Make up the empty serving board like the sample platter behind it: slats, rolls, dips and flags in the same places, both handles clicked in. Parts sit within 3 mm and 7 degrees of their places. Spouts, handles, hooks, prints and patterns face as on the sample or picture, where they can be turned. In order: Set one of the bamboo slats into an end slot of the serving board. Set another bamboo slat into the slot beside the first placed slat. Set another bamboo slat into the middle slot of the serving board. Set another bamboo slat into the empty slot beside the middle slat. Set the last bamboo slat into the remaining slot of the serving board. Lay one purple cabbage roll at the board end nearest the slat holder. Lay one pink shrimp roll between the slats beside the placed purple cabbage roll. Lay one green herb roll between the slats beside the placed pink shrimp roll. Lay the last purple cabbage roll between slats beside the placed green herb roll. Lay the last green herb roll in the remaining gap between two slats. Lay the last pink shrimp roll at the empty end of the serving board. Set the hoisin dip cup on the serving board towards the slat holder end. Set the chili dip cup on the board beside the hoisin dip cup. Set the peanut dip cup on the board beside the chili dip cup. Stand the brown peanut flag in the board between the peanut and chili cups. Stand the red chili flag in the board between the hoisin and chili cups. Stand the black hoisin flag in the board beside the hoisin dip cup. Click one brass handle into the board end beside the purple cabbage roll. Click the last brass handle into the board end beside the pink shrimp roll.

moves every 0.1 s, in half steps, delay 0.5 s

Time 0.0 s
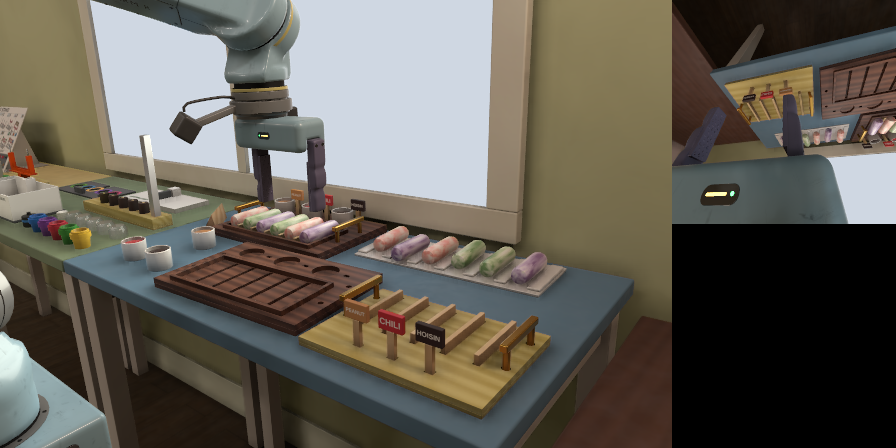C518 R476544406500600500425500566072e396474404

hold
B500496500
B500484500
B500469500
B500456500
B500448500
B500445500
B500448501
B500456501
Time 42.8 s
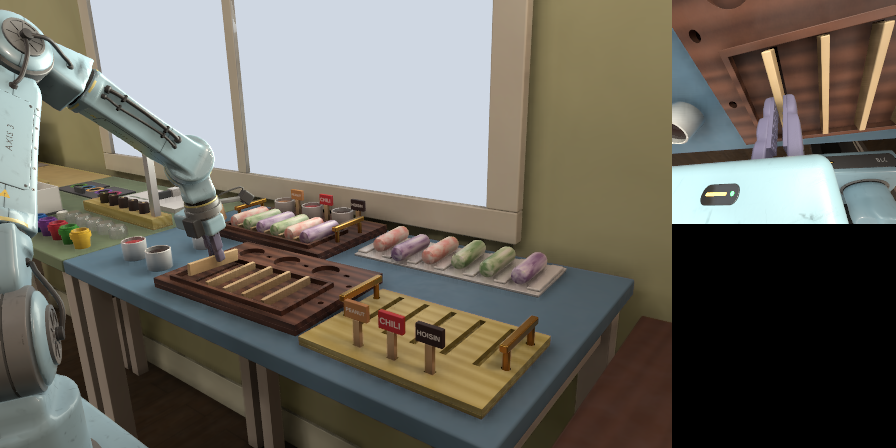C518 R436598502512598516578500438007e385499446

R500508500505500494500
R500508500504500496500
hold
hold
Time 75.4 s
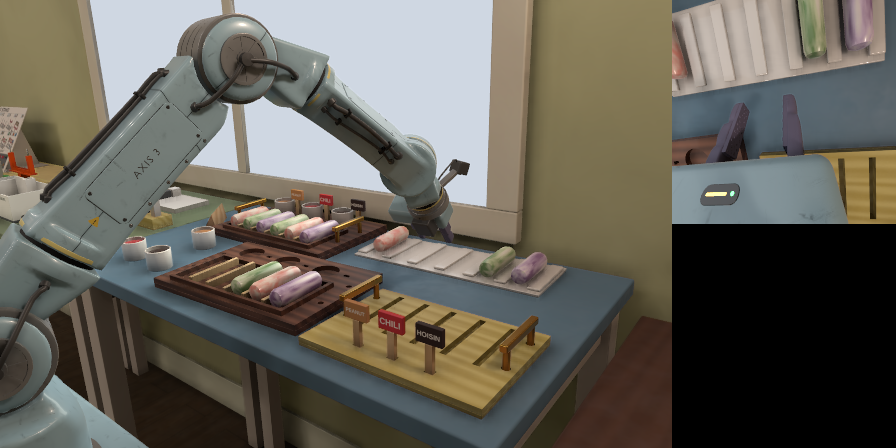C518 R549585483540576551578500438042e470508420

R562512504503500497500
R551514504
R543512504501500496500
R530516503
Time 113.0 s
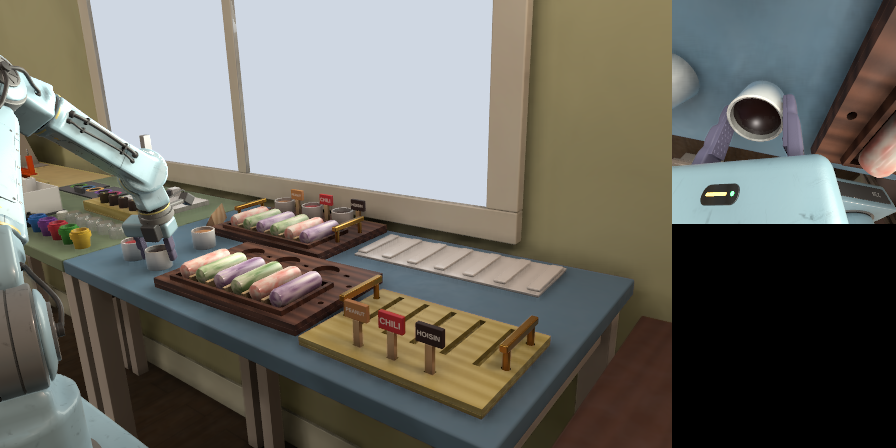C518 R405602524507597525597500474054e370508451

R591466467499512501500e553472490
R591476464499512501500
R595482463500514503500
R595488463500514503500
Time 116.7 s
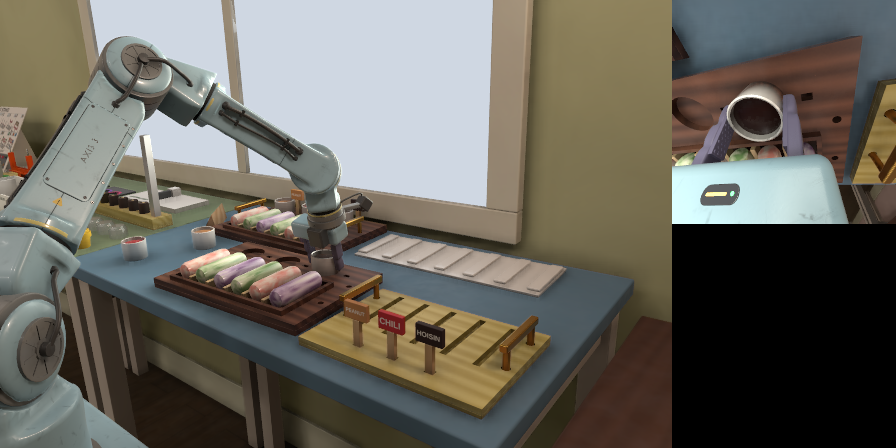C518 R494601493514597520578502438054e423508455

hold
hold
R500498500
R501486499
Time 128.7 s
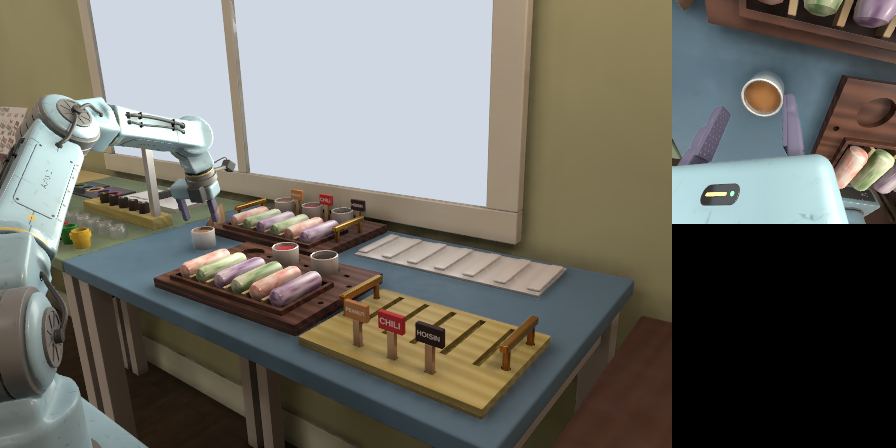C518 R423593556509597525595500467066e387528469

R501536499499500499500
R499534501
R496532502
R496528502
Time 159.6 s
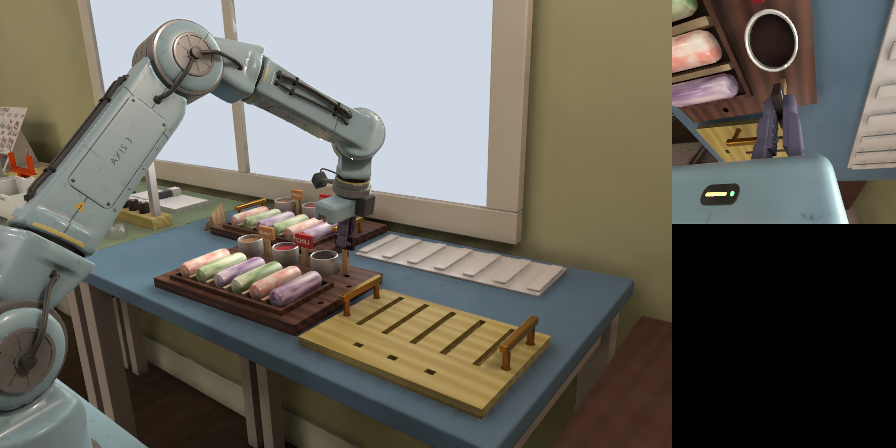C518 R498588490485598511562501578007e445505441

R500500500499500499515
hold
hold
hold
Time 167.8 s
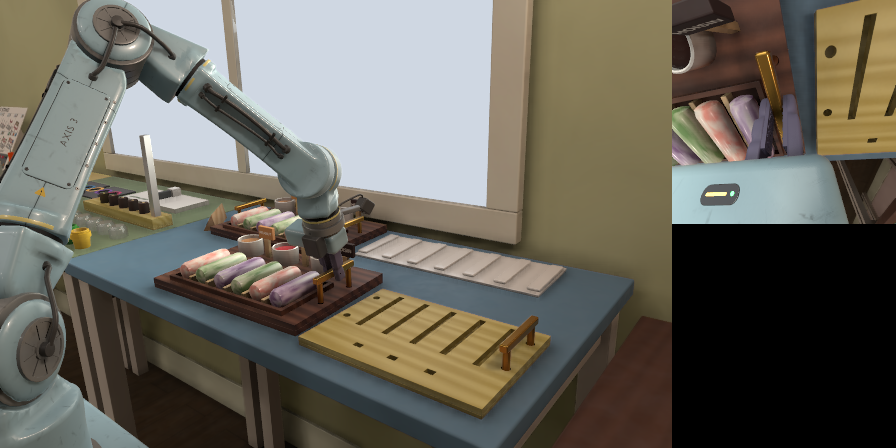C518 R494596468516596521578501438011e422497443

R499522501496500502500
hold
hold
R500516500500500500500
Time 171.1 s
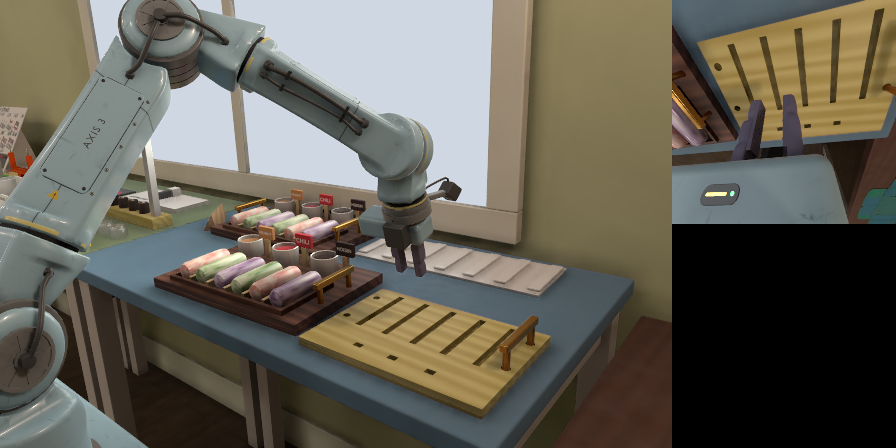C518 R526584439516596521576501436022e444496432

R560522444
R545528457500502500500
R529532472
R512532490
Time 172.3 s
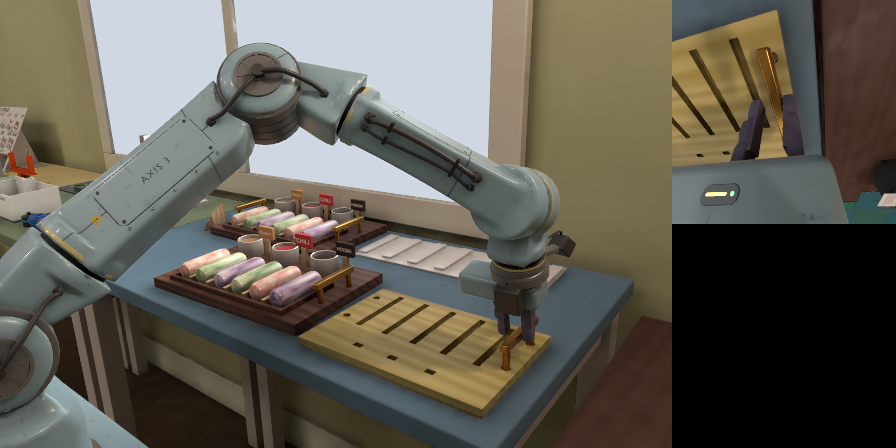C518 R555598413517597520575501434022e475514420

hold
hold
hold
hold
hold
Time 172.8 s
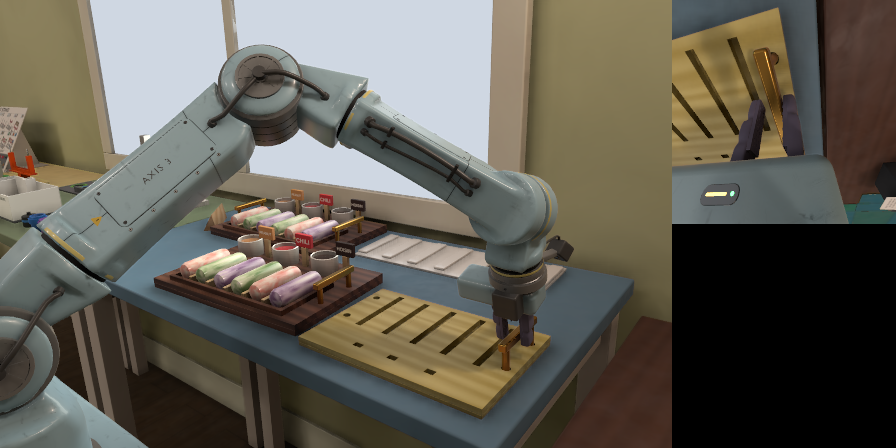C518 R555599413517597520575501434022e475514420

R500490500
R500474500
R493462504
R479460516
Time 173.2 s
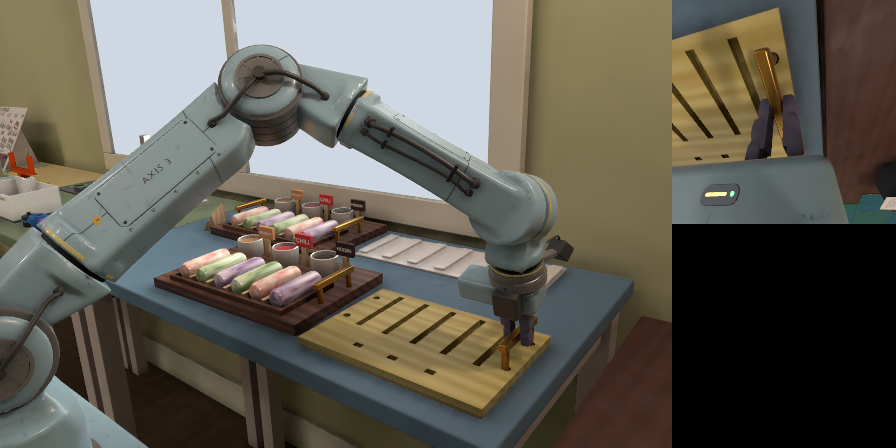C518 R555599413517597520575501434011e475514420

R460464534
R439468550
R426474562
R420478568499498501500
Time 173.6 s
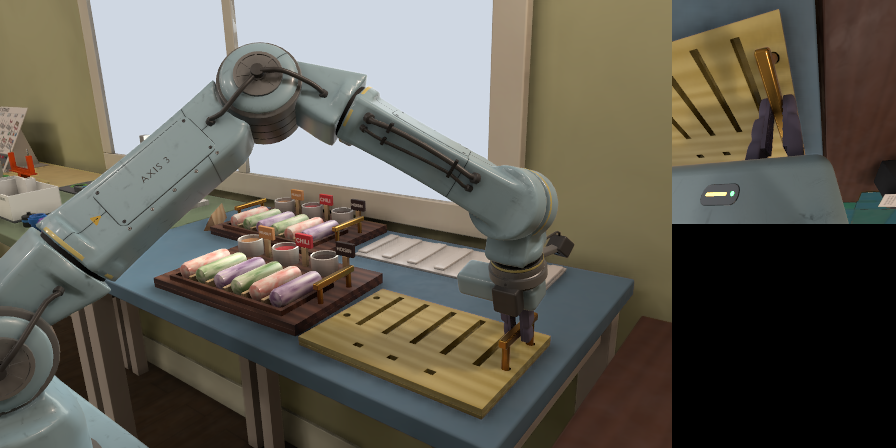C518 R555595413517597520575501434011e473512420

R420482568
R417484571
R417486571
R419488569
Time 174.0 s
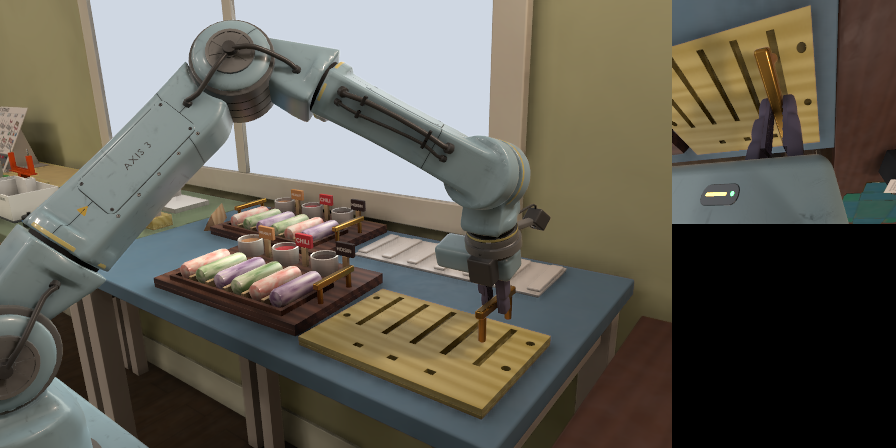C518 R545588422517596520575501434011e460503425

R419490569500498500500
R419490569
R417490571
R417492571501500501500
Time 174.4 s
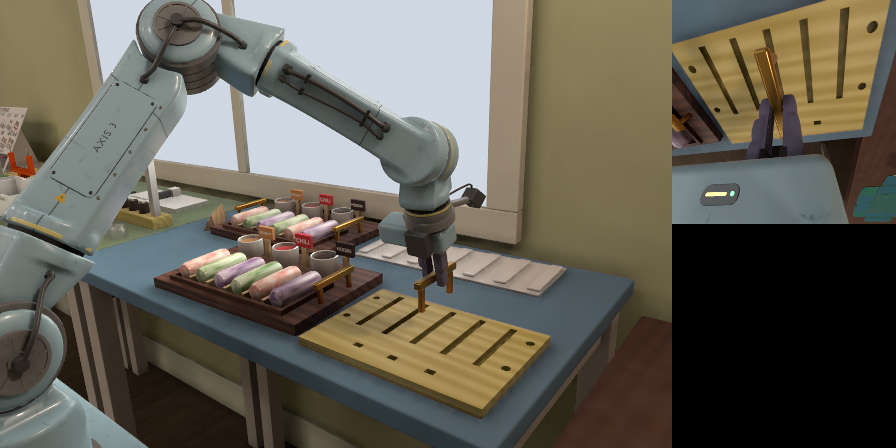C518 R529584435516597520576500434011e448497430

R417494571
R419494569500498500500
R419494569
R419496569
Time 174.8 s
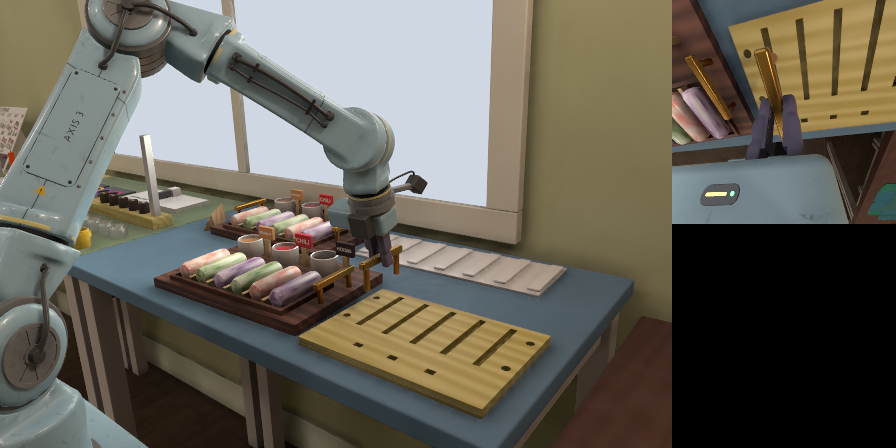C518 R510582450516597519576500435011e431492434

R417496571
R419496569501498501500
R417498571
R419500569
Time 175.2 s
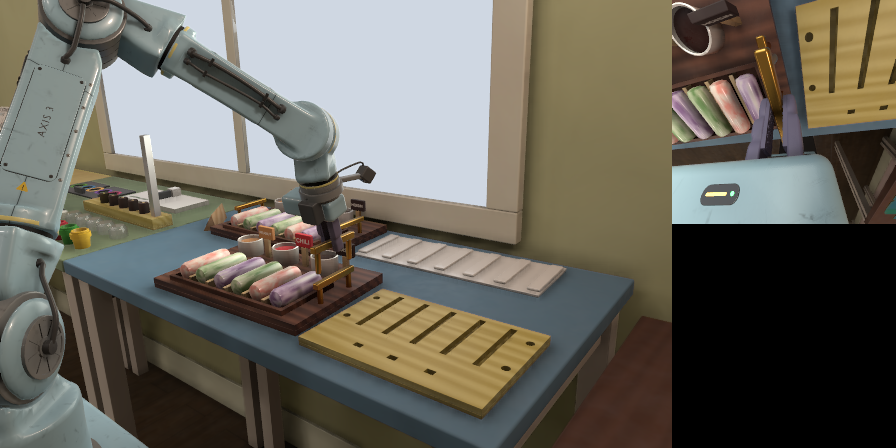C518 R492580465516597520576500436011e415489436

R417500571
R419500569500498500500
R417502571
R417504571
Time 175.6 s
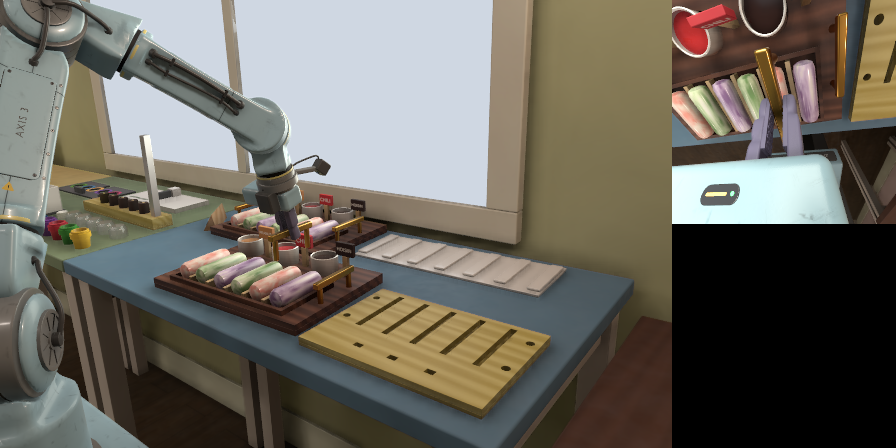C518 R473579480516597520577501436011e401490438

R419506569
R420508568500498500500
R429514562
R442518550
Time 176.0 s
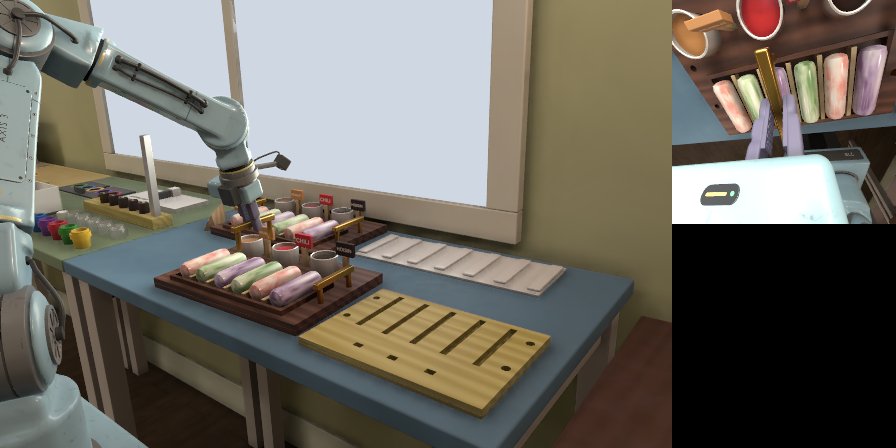C518 R452580497515597520578501437011e384495443

R460526534
R478536518
R493540507
R500534503
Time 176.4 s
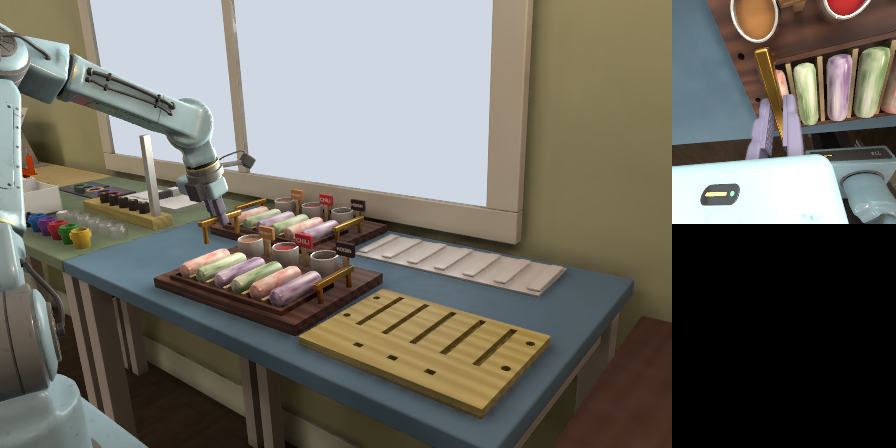C518 R434581512515597520578500437011e373503447

R500522500
hold
hold
hold
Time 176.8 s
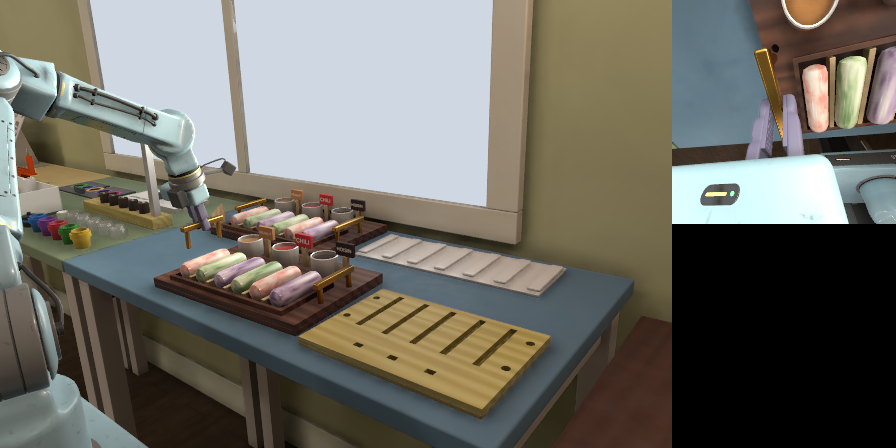C518 R426587518515597520578501437011e370507450

R500504494
R498508493
R503508500
R507506510
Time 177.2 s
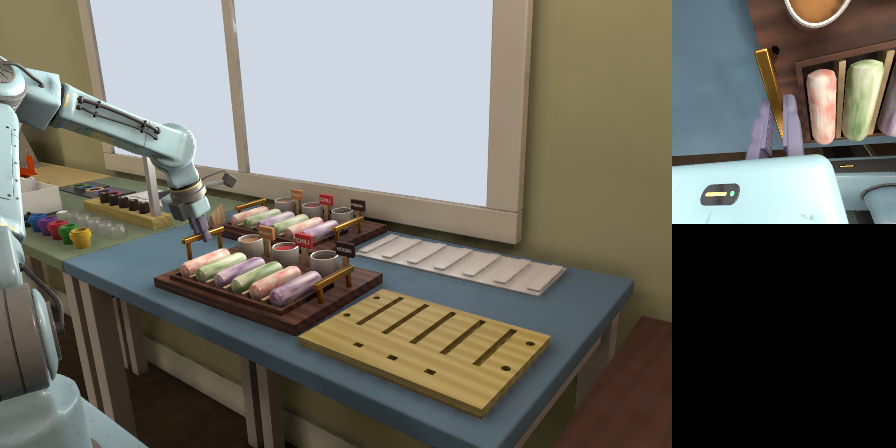C518 R426592518515597520578501437011e370510452

R509506511
R506508505
R503510503
R500510500
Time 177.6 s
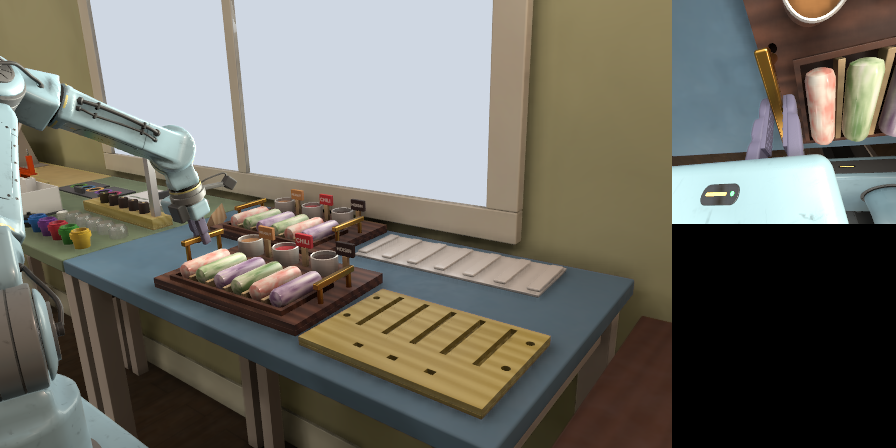C518 R426593518515597520578501437011e370509452

R500510500
R500512500
R500516500
R500518500499500501500
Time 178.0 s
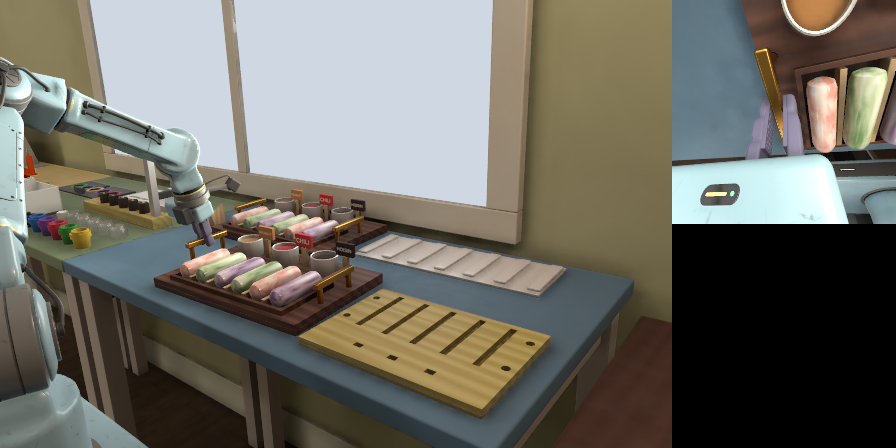C518 R428595519515597520578501437011e371511454

R500520500
R500526500
hold
R499526501496500502500
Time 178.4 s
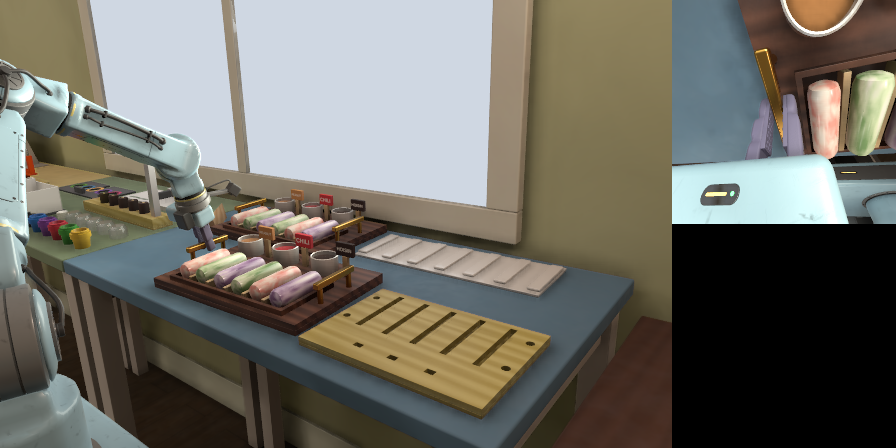C518 R428598519515597520578501437011e371512455

hold
hold
R500516500499500499500
R500508500
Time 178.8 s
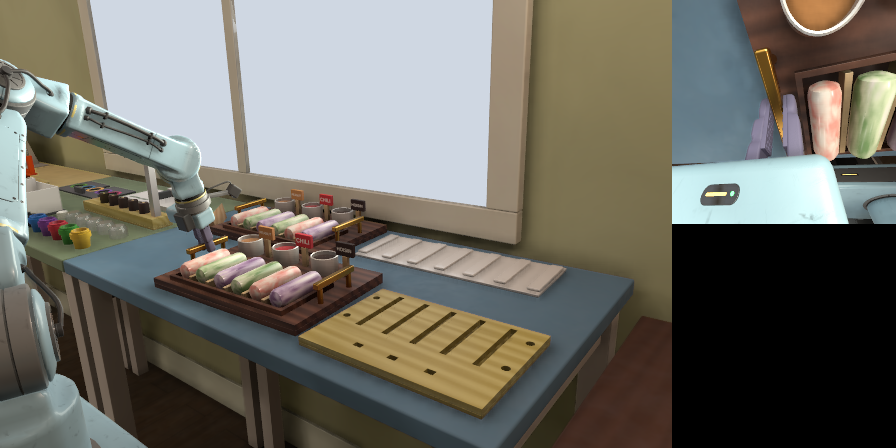C518 R428598519514597520578502437011e371512455

R501502499500500500500
R501498499
R501496499
hold
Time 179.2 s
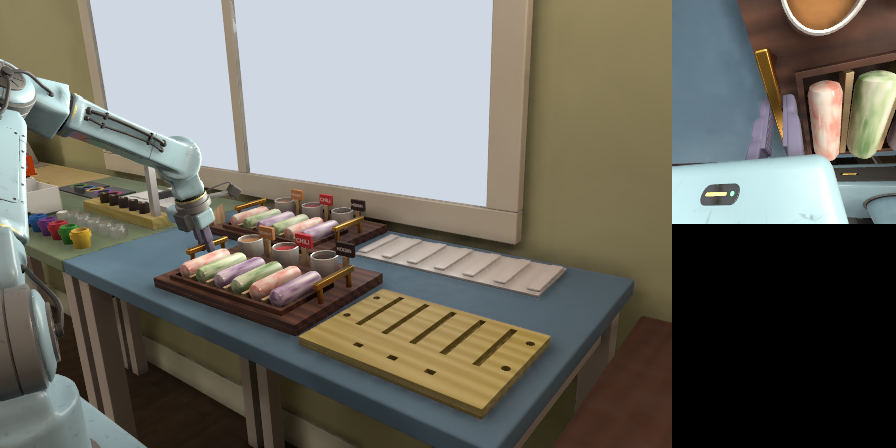C518 R428598519514597520578502437011e371512455

hold
R500500500
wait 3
R500500500500500500511
hold
hold
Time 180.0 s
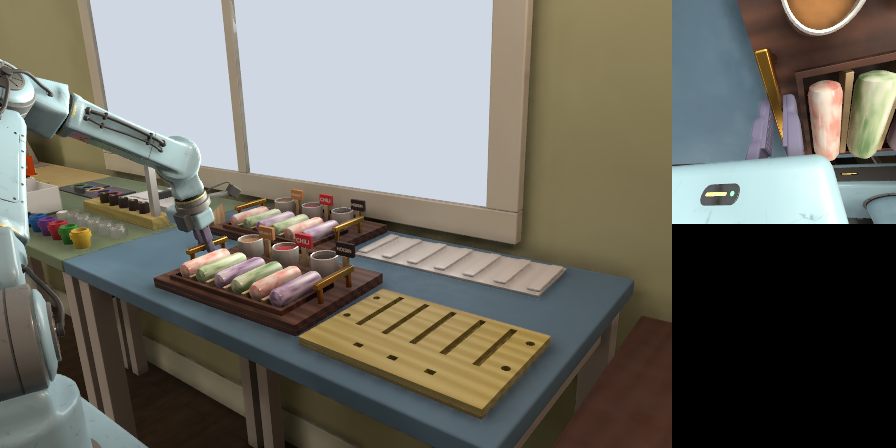C518 R428598519514597520578501437011e371512455

hold
R501496499
R503484497
R503474497
R501472499
R500468497
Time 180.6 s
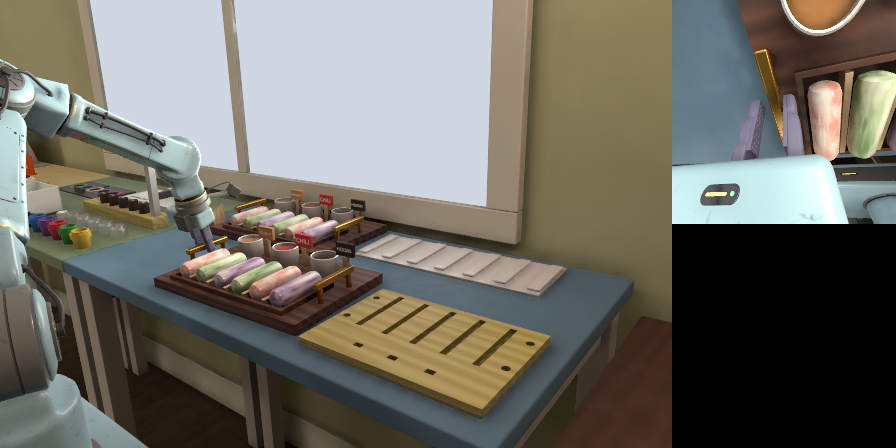C518 R428598519515597520578501437022e371512455

R498454496
R494440495
R490424490
R485420486
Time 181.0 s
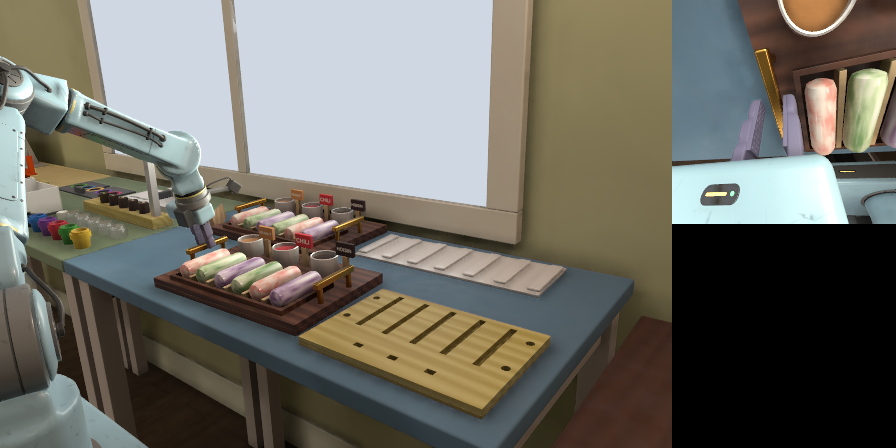C518 R428595519514597520578501438022e371511453

R484428485
R485446489
R488464492
R494480495
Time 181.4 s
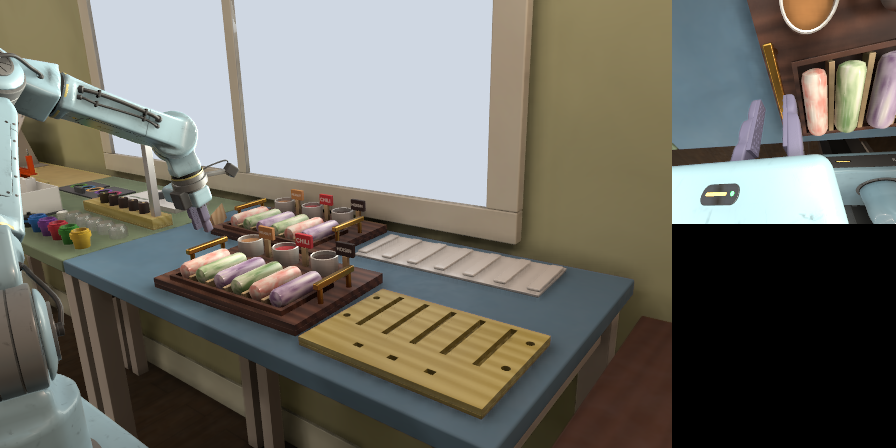C518 R428585518514597520578501438022e371506449

R499492499
hold
hold
hold
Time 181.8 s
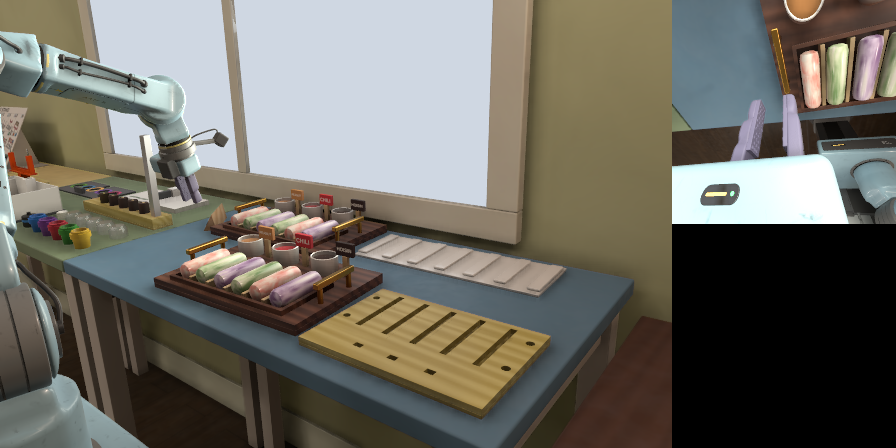C518 R424569515515597520578501438022e369499442

hold
hold
hold
hold
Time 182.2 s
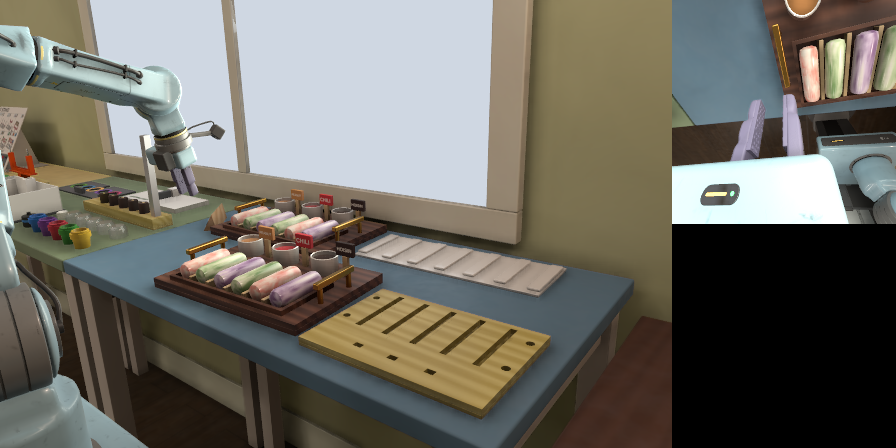C518 R424566515515597520578501438022e369498440

hold
hold
hold
hold
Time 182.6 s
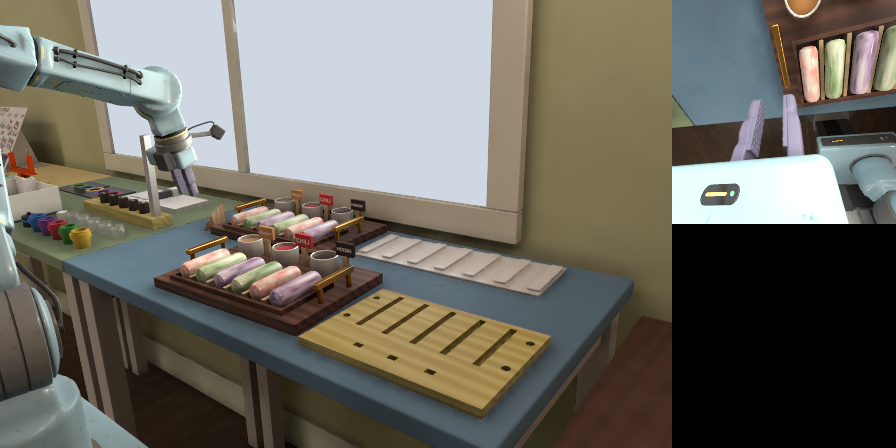C518 R424567515515597520578501438022e369498440

hold
hold
hold
hold
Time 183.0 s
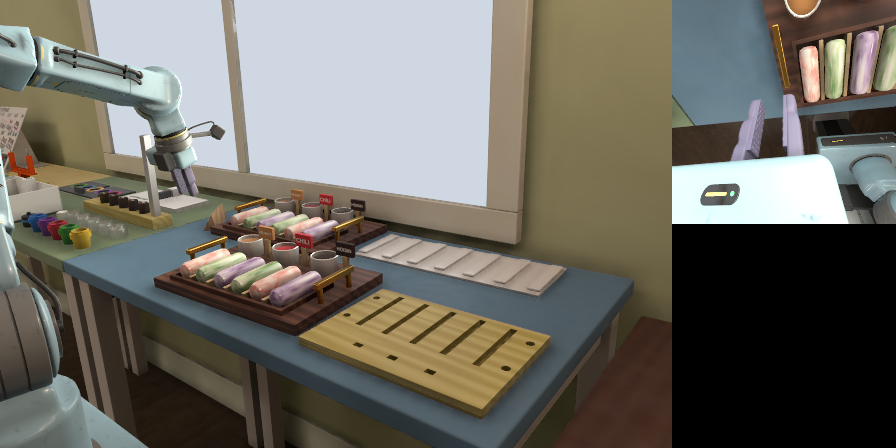C518 R424567515515597520578501438022e369498440

done
